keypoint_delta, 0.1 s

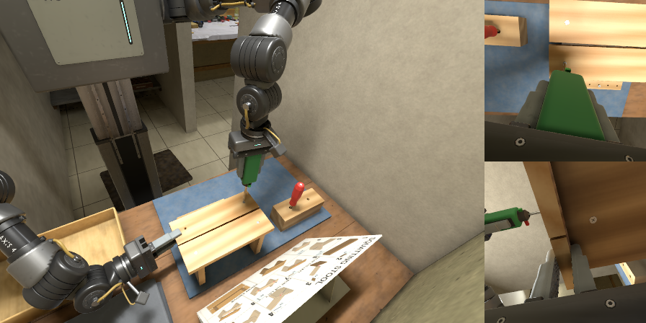R -127 579 311, 77 0 64, 1 100 0, 16. L 56 425 428, 1 100 0, -94 1 -35, 42. Base. Camera 723, 6 68 73, 100 -9 0

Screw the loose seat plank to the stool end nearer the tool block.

R503502500502515498501485498 L503514500509500502491500493 B500500500
